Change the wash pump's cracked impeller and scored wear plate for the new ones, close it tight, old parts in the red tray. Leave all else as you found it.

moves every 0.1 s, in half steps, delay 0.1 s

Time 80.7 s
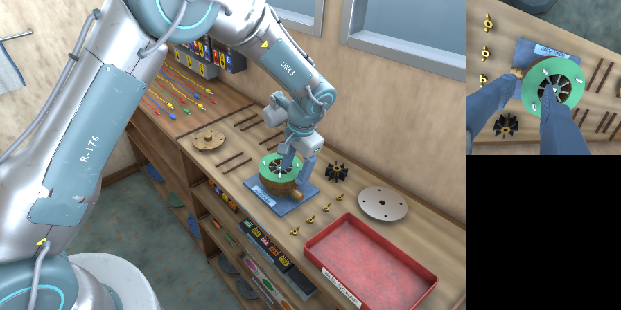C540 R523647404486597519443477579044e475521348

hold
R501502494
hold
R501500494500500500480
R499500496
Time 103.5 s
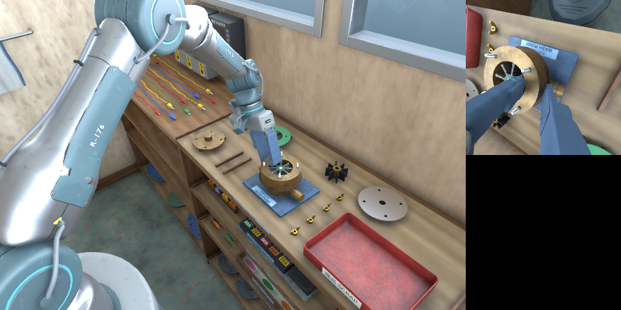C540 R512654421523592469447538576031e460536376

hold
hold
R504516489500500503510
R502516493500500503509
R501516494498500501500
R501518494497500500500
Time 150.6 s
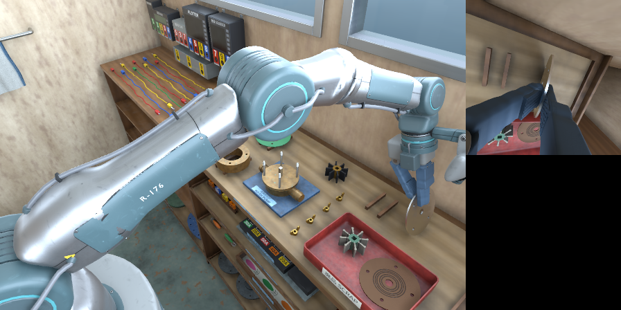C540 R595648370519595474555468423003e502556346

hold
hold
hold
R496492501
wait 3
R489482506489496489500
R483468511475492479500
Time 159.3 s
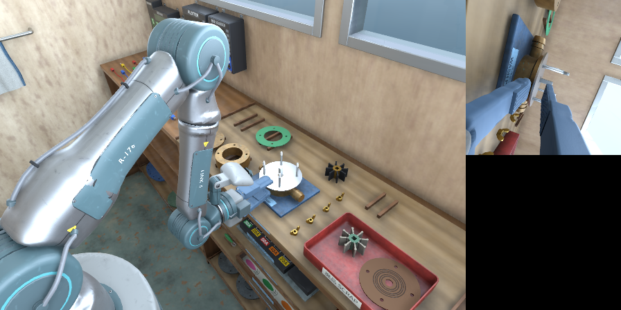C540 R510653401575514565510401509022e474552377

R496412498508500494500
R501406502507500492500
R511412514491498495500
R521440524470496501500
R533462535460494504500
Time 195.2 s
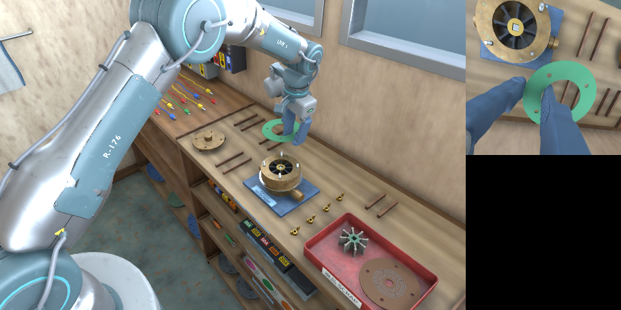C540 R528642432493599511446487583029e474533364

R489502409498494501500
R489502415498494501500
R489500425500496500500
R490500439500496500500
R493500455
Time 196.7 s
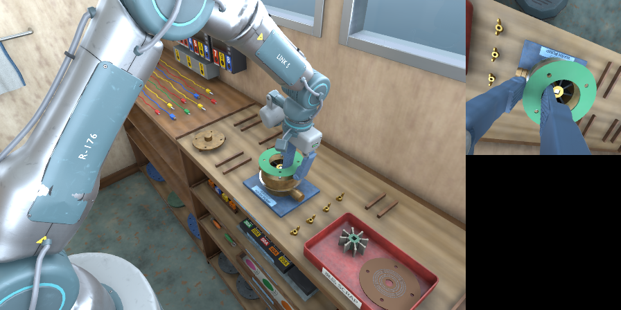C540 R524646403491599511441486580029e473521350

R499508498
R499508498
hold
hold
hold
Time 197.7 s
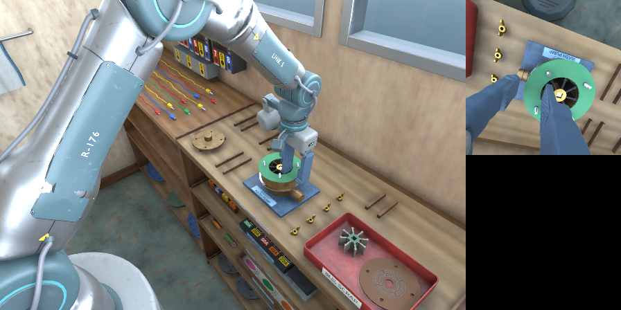C540 R524649403496600504441495581040e472522352

hold
hold
hold
hold
hold
R497486500
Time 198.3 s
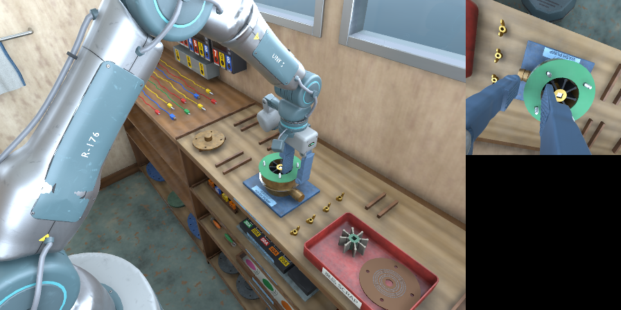C540 R524648403496600504441495581039e472522352

R496470501
R494452505
R487442513
R466456537
R443480563497500500500
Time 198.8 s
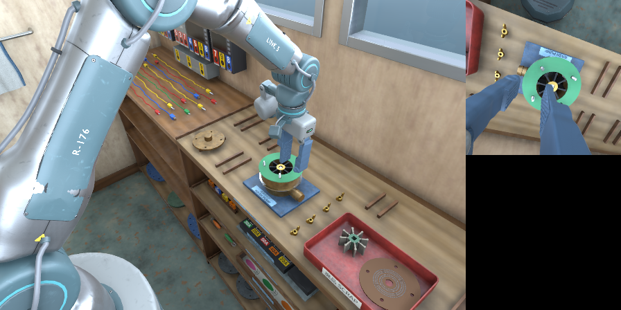C540 R522639406497600504441495581039e469518351

R431496577
R428500580499500498500
R429500579
R431502577
R431504577500502500500
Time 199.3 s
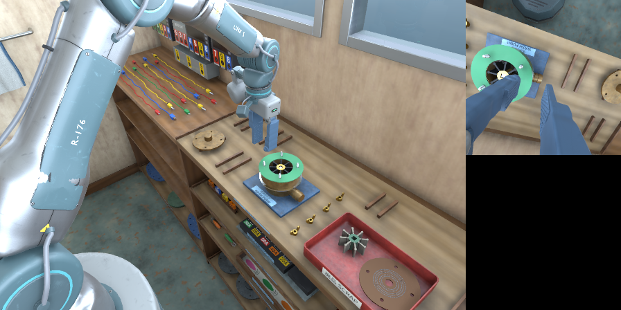C540 R504638427498600502441497581039e460520360

R430506576
R430512576500500500500
R433516576500500500497
R434524575
R435530572502500499500
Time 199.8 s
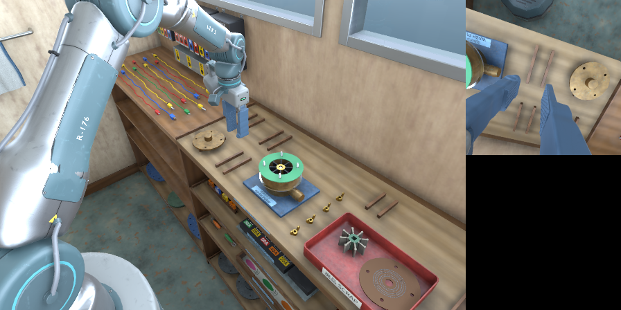C540 R486642449498600501442499581038e452527373

R435534569
R438538570500500500500
R441540567500500500500
R444538562
R453530550502500499500
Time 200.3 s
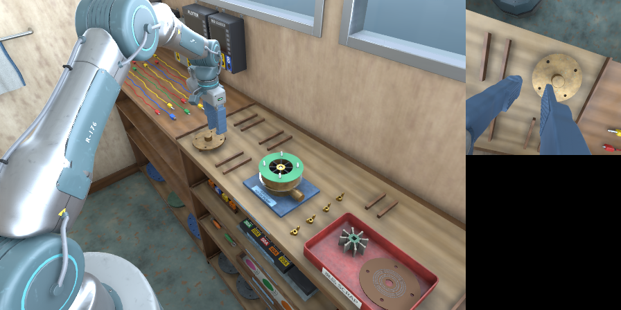C540 R469652468499600500442500581036e445542387

R464522536
R482510519
R494500505
hold
hold
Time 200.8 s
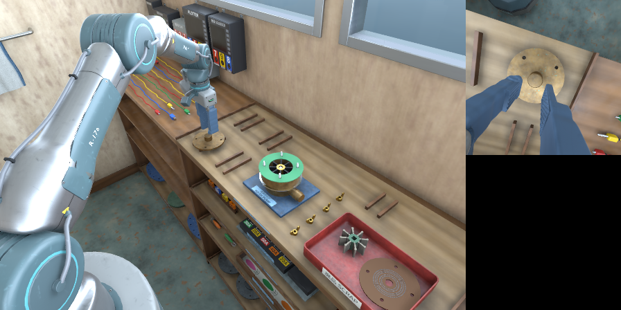C540 R463657476500600500442500581036e441551393

R494514492
R490530487
R491534489
R498526494
R501516494
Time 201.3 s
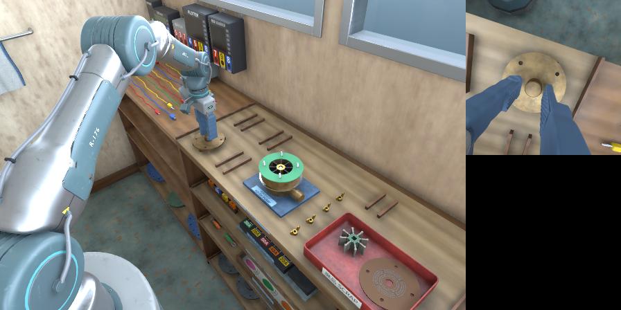C540 R462663474500600500442500581036e441552393

R502508493
hold
hold
hold
R500496497500500500477
hold
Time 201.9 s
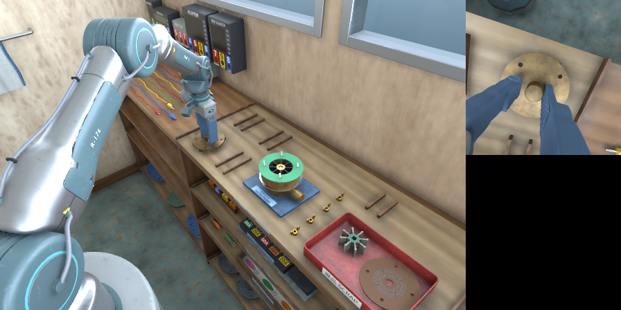C540 R462665474500600500442500581036e441553394

hold
hold
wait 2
R499494498
R499488498
R499480498
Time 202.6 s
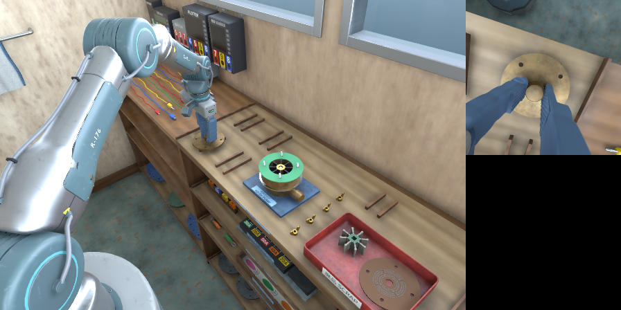C540 R462665474499600500442499581027e441553393

R499472496
R499466496
R500458497
R500464497
hold
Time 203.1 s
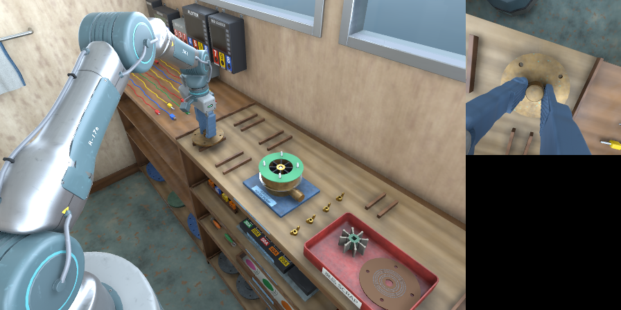C540 R462659474499600500442499581027e441550392

hold
hold
R509472488
R519450475
R532430462
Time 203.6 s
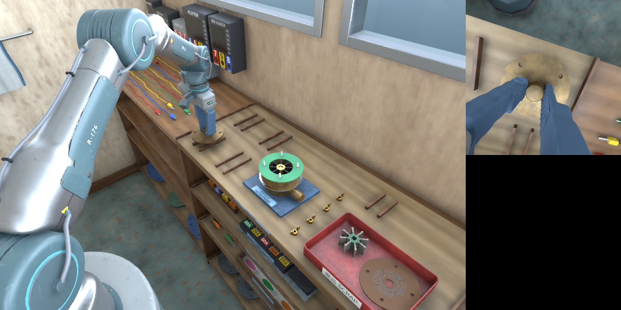C540 R463657473499600500442500581027e441548391

R541426452
R554432439
R563446428
R571466421
R575482418
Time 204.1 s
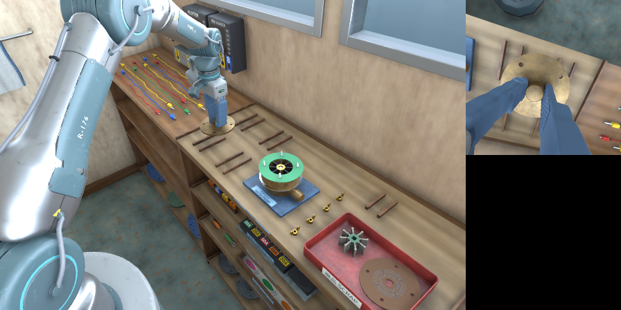C540 R475641459499600501442499581027e446532380

R576494415
R576496415
R574496416
R574496416
R574498416
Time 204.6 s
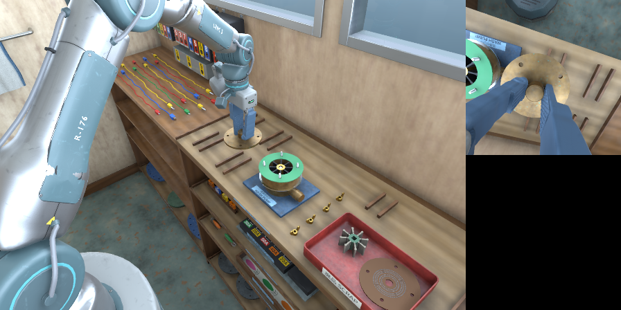C540 R495640438499600501442499581027e455524368

R572498417
R567496424
R558496434
R546494448
R533496461
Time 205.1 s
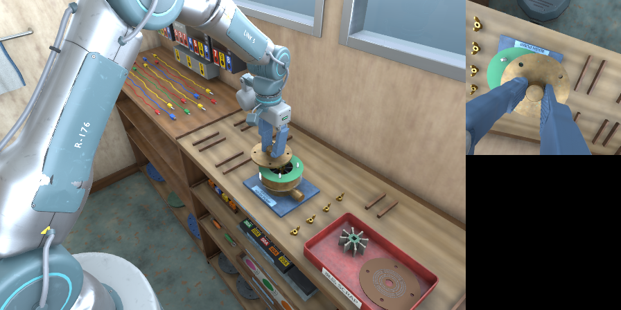C540 R513641417499600500442499581027e464520358

R517494479
R504494492
hold
hold
hold
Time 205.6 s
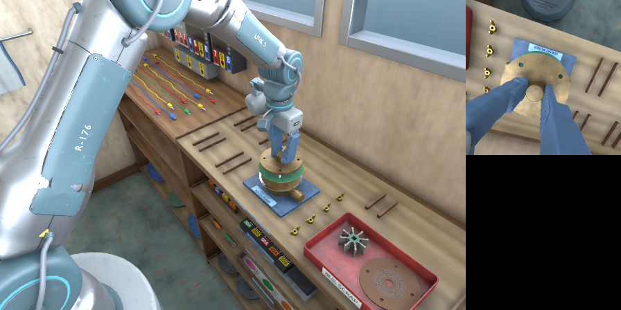C540 R518641412499600500442500581027e466520356

R499498498
R499500498
R499502498
R499502498
R499502498
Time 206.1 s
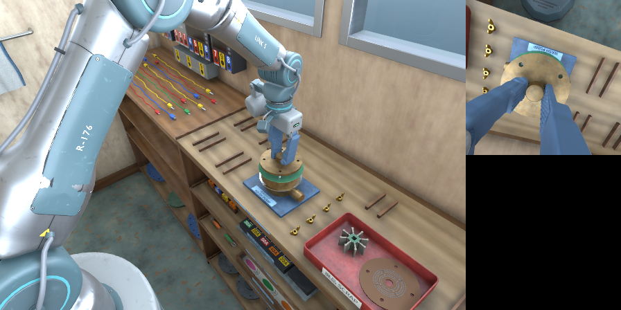C540 R518643412499600500442500581027e466521356

R499502498
R499502498
R499502498
hold
hold
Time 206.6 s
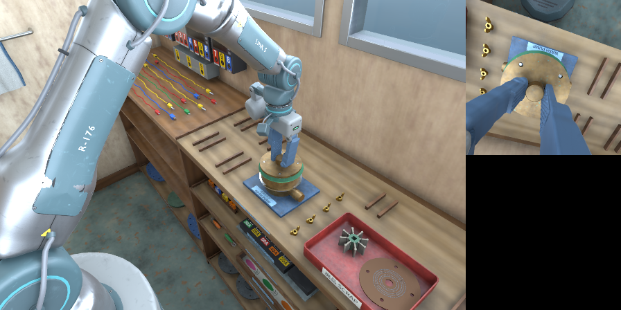C540 R518645412499600500442500581027e467522357

hold
R500498497
R500502497
R499504498
R498502497
R499500498
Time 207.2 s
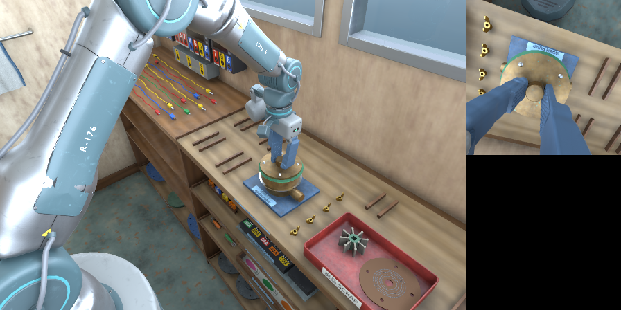C540 R518646412499600500442500581027e467522357

R500502497500500500510
R500502497499500498509
hold
hold
hold
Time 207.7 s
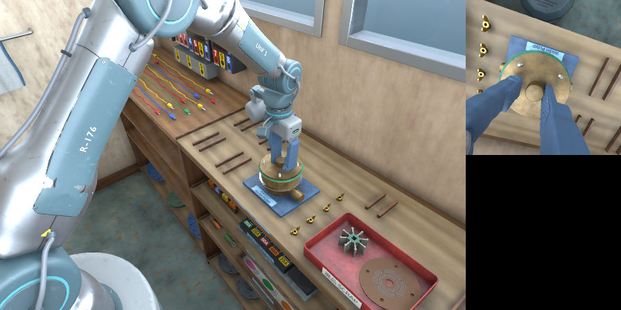C540 R518647413499600500442500581036e468523358

hold
R499486498
R499472498500498500500
R504458489502488499500
R516456475500476500500
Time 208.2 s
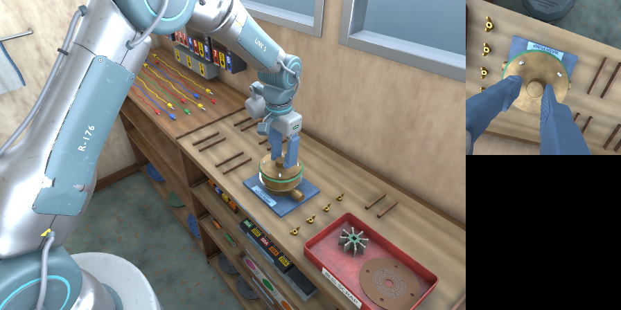C540 R518643413500600500441500580036e467521357

R538468452500458500500
R556486435500440500500
R561494429500430500500
R560496427500428500500
R555500431500430500500
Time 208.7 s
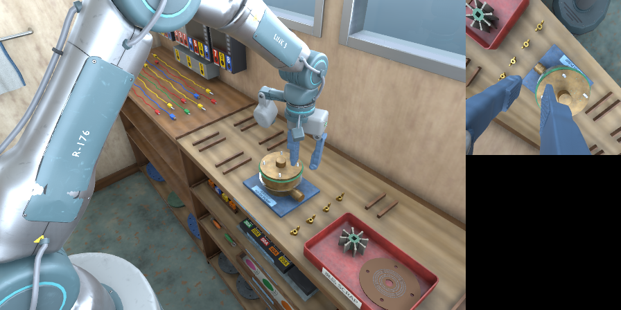C540 R530638399500600500410500543036e470518349

R551510439500430500503
R541530452499428498500
R528552465499428498500
R514570479500430497500
R507578487500434497500
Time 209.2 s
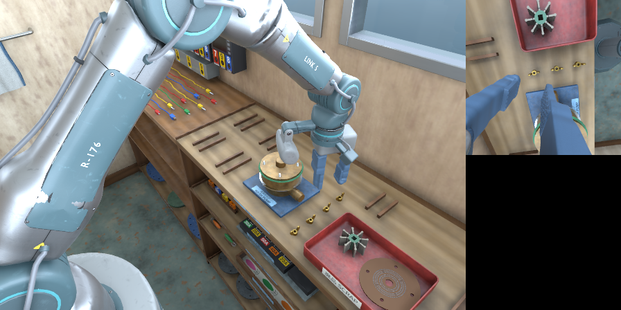C540 R541649385500600500404500473039e480523344

R504570492499442498500
R501554494499456498500
R500528497502476499500
R499508498502492499500
hold
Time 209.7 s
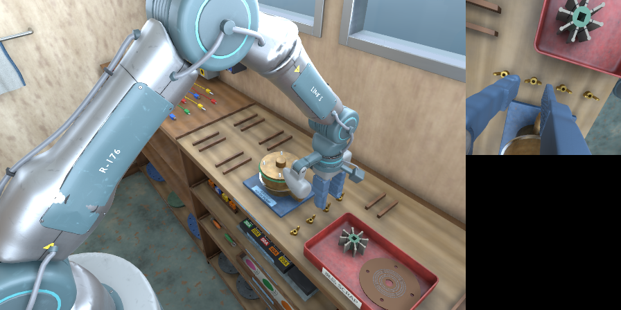C540 R542661384500600500418501442039e485530347

hold
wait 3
R498496501
hold
R497498500
hold
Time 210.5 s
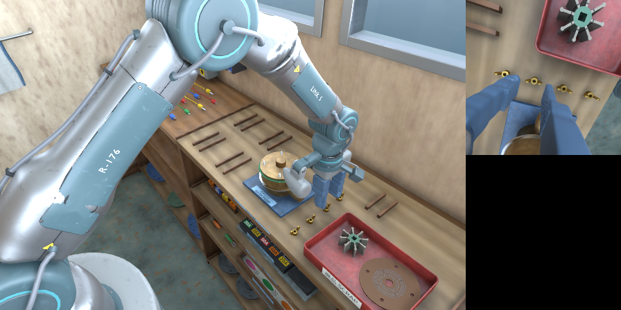C540 R542661384501600500418501443039e485530347

hold
R500514497500486500500
R502528496498476501500
R503534498498482501500
R502528499
R500516500
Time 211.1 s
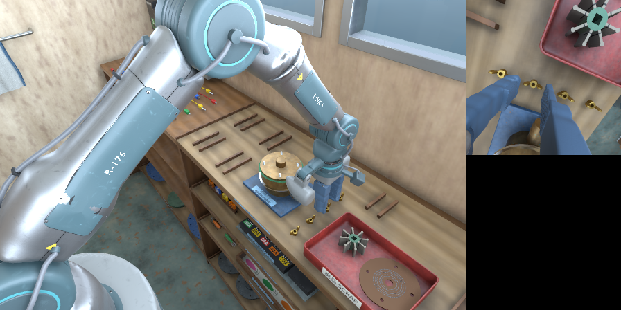C540 R543666384500600499425499434039e487533348

R501508502
hold
hold
hold
R497498500500500500486
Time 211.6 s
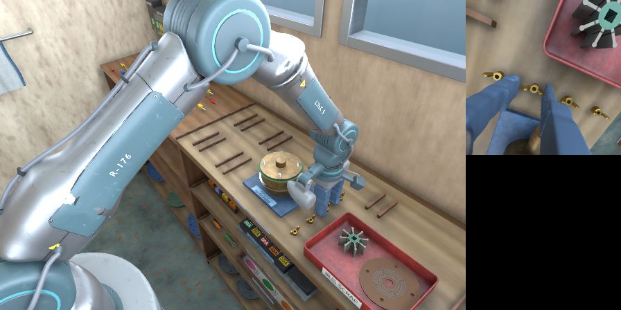C540 R543669384500600500425500433039e488535349

hold
hold
R499496498
hold
hold
R499490498
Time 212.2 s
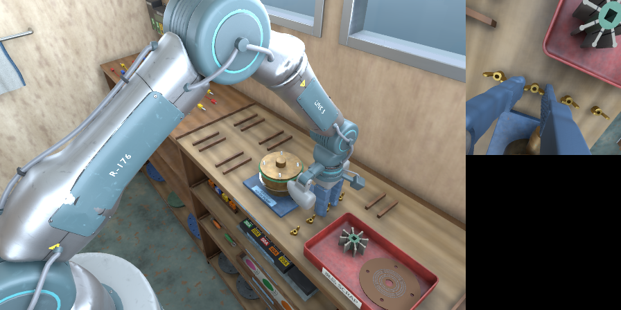C540 R543669384500600499425499433031e488535349

R499478498
R497470500
R497468500
R499474498
hold
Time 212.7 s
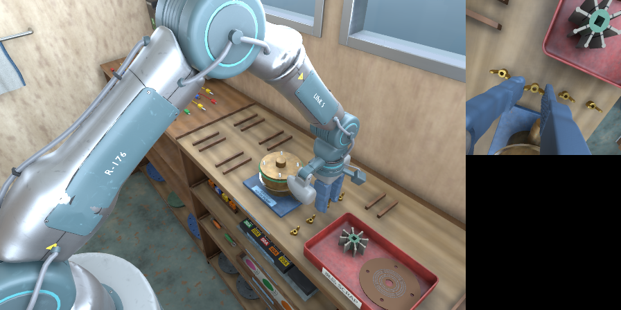C540 R543664384500600500425500433031e487532348

R499496498
hold
hold
R497468502502508499500
R494434505502516499500
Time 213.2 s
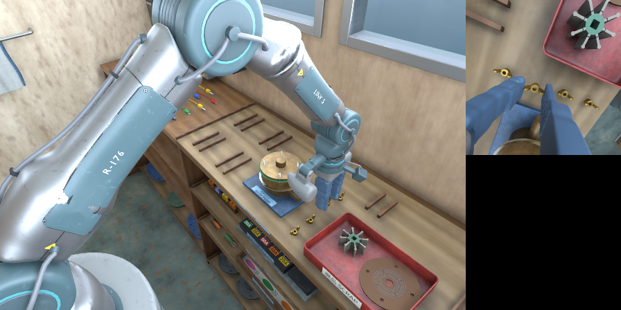C540 R543662384500600499425499434031e486531348

R491406507500524500500
R485400510498528501500
R467408523498532501500
R444428539500536500500
R424458552500536500500
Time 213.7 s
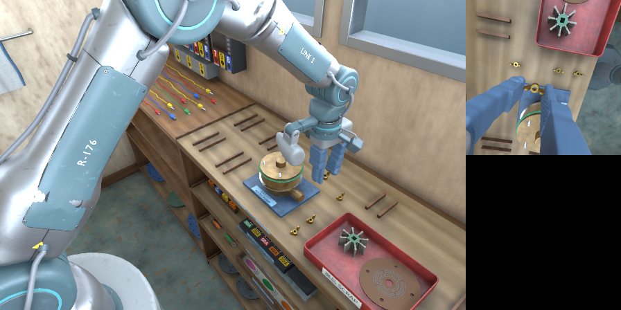C540 R538639388500600500411500455031e476520344

R411484558501532502500
R406498561501530502500
R407500560501530502500
R411500555500528503500
R423498548501526502500
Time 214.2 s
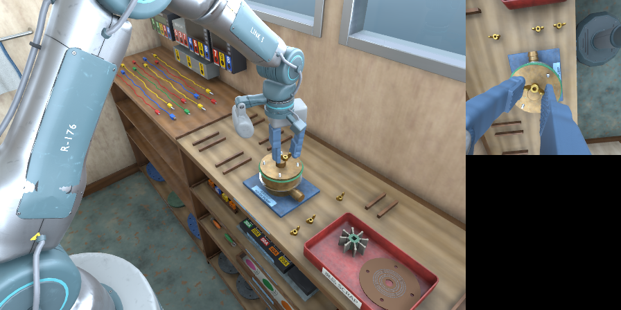C540 R513636406500600500401500486031e461514351

R443504535500518500500
R463510521501512502500
R482508509501506502500
hold
hold
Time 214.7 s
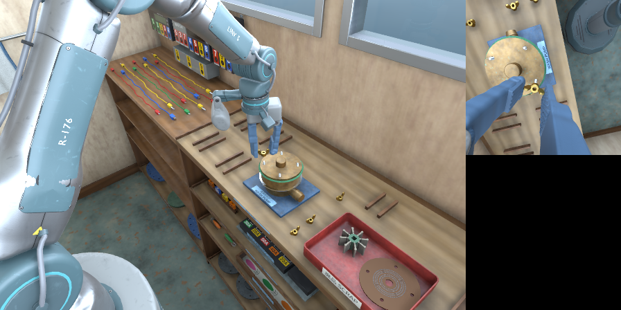C540 R504638412500600500400500496031e458514354

hold
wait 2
R500498497
R501498494
hold
hold
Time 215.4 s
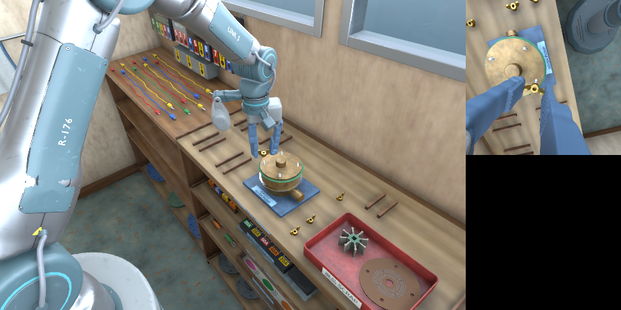C540 R504638412500600500400500496031e458514354

hold
R500506500
R500516500
R500520500
R499516498
R500512497
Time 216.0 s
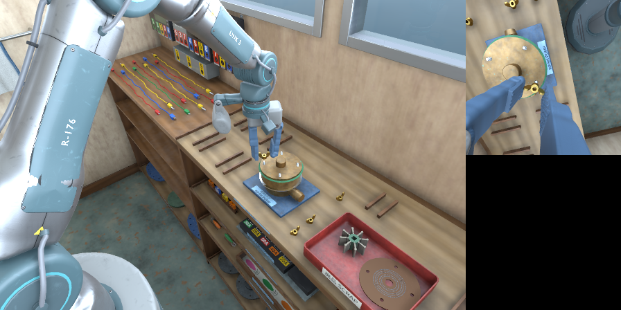C540 R504641412500600500400500496031e459516355

R500508497
R500504497500504500500
R499504498500508500500
R499504498500514500500
R500506500500520500500
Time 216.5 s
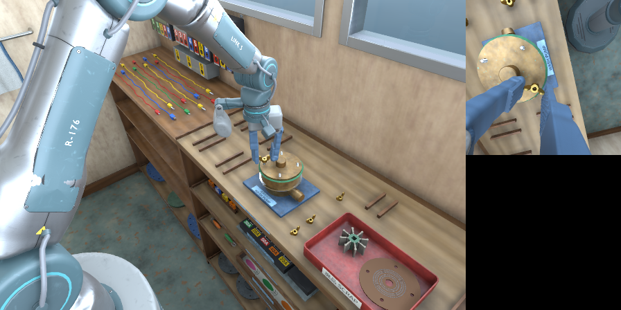C540 R505644412500600500400500499031e460517356

R500504500500524500500
R500502500500522500500
R500502497501514502500
R500502497501506502500
hold
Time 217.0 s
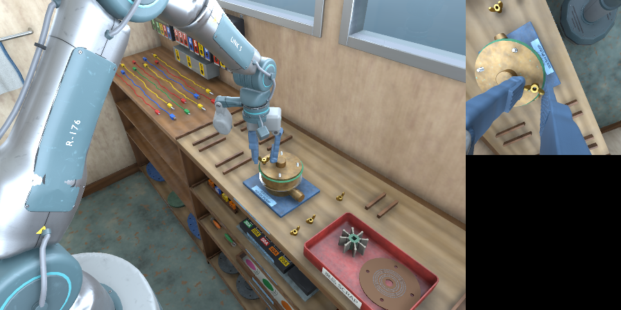C540 R505645413500600500401501516031e460517357

hold
R499500496501500502510
R499498496501500502505
R498496497
R498496501
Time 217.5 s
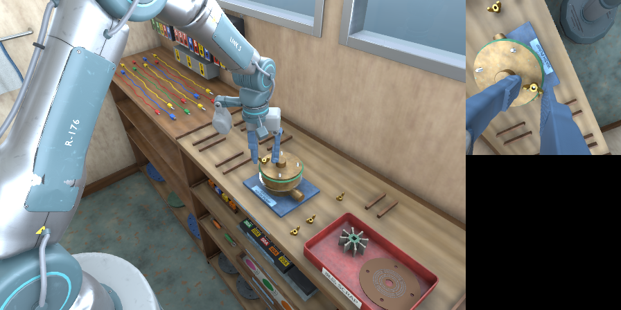C540 R504644413501600500401501516039e460517357

R502492519
R504482535500500500540
R525484529500500500540
R547494511500500500540
R545498495501500502538
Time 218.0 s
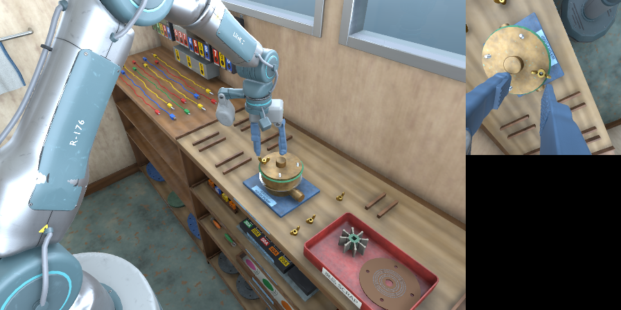C540 R508642419500600500401500516065e461519359

R526498487
R510496490
R502496493
hold
hold
hold
